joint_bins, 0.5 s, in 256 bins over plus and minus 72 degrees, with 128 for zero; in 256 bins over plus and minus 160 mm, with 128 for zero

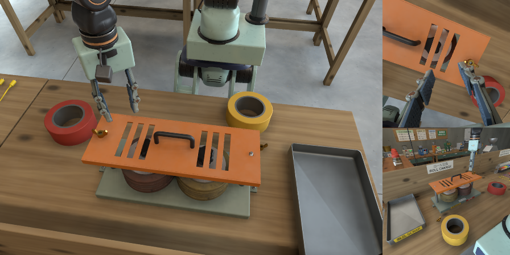R joints 1 26 -30 91 14 67 110, 500 -196 264, 0 0 -100, 60 -80 0, 52. Torso joints 388. Base. Camera 909 30 729, -63 -9 -77, -15 99 1

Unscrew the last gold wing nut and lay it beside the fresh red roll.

134 144 118 113 141 132 170 96 128 128 128 128
